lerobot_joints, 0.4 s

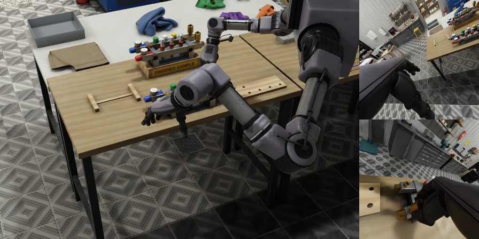R joints 3 45 81 82 -84 -87, 383 -465 111, -1 0 -100, 21 98 -1, 23, tips 15 28 124, 22 65 125, 5 66 125, -11 40 60, -27 38 54. L joints 23 63 119 80 -86 -3, 480 400 458, 0 0 -100, -82 57 0, 96, tips 15 12 123, 26 -105 124, 5 -106 125, -16 -106 122, -40 -102 103. Torso joints 704. Base. Camera 333 1490 1335, 8 -79 -61, -99 -10 -1
{"right_j1.pos": 2.8, "right_j2.pos": 44.9, "right_j3.pos": 81.1, "right_j4.pos": 81.6, "right_j5.pos": -83.8, "right_j6.pos": -86.9, "right_grip.pos": 24, "right_thumb_x.pos": 15.3, "right_thumb_y.pos": 27.6, "right_thumb_z.pos": 124.2, "right_index_x.pos": 22.1, "right_index_y.pos": 64.7, "right_index_z.pos": 124.9, "right_middle_x.pos": 5.0, "right_middle_y.pos": 66.5, "right_middle_z.pos": 124.9, "right_ring_x.pos": -11.4, "right_ring_y.pos": 40.0, "right_ring_z.pos": 59.5, "right_little_x.pos": -27.2, "right_little_y.pos": 37.8, "right_little_z.pos": 54.3, "left_j1.pos": 23.0, "left_j2.pos": 62.7, "left_j3.pos": 118.8, "left_j4.pos": 80.2, "left_j5.pos": -86.1, "left_j6.pos": -3.4, "left_grip.pos": 100, "left_thumb_x.pos": 15.0, "left_thumb_y.pos": 12.0, "left_thumb_z.pos": 123.1, "left_index_x.pos": 25.9, "left_index_y.pos": -105.4, "left_index_z.pos": 124.4, "left_middle_x.pos": 5.0, "left_middle_y.pos": -106.2, "left_middle_z.pos": 125.3, "left_ring_x.pos": -16.1, "left_ring_y.pos": -106.3, "left_ring_z.pos": 121.7, "left_little_x.pos": -39.7, "left_little_y.pos": -102.0, "left_little_z.pos": 103.2, "t1.pos": 703.6, "forward.pos": 0.0, "left.pos": 0.0, "turn_left.pos": 0.0}

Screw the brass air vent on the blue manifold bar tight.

{"right_j1.pos": -16.8, "right_j2.pos": 50.9, "right_j3.pos": 98.6, "right_j4.pos": 70.9, "right_j5.pos": -47.5, "right_j6.pos": -37.2, "right_grip.pos": 8, "right_thumb_x.pos": 19.1, "right_thumb_y.pos": 64.7, "right_thumb_z.pos": 107.2, "right_index_x.pos": 21.1, "right_index_y.pos": 46.8, "right_index_z.pos": 119.1, "right_middle_x.pos": 5.0, "right_middle_y.pos": 47.4, "right_middle_z.pos": 116.9, "right_ring_x.pos": -11.5, "right_ring_y.pos": 41.3, "right_ring_z.pos": 56.5, "right_little_x.pos": -27.3, "right_little_y.pos": 39.1, "right_little_z.pos": 51.7, "left_j1.pos": 23.1, "left_j2.pos": 62.5, "left_j3.pos": 118.9, "left_j4.pos": 80.0, "left_j5.pos": -86.3, "left_j6.pos": -3.4, "left_grip.pos": 100, "left_thumb_x.pos": 15.0, "left_thumb_y.pos": 11.9, "left_thumb_z.pos": 123.1, "left_index_x.pos": 25.9, "left_index_y.pos": -105.4, "left_index_z.pos": 124.4, "left_middle_x.pos": 5.0, "left_middle_y.pos": -106.2, "left_middle_z.pos": 125.3, "left_ring_x.pos": -16.1, "left_ring_y.pos": -106.3, "left_ring_z.pos": 121.7, "left_little_x.pos": -39.7, "left_little_y.pos": -102.0, "left_little_z.pos": 103.2, "t1.pos": 703.5, "forward.pos": 0.0, "left.pos": 0.0, "turn_left.pos": 0.0}
